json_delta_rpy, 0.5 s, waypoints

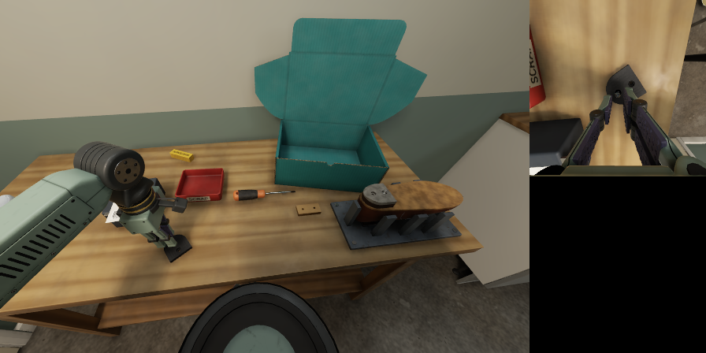R 480 228 42, 0 1 -100, -100 -4 0, 18. Base. Head -4 46. Camera 236 -5 498, 69 -5 -72, -7 -100 0

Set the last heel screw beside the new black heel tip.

{"arm": {"position": {"x": 78.1, "y": -111.1, "z": 56.9}, "rotation": {"roll": 5.1, "pitch": -15.3, "yaw": -0.5}}, "base": {"forward": -0.1, "left": 0.1, "turn_left": 0.0}, "head": {"pan": -0.2, "tilt": -0.1}}
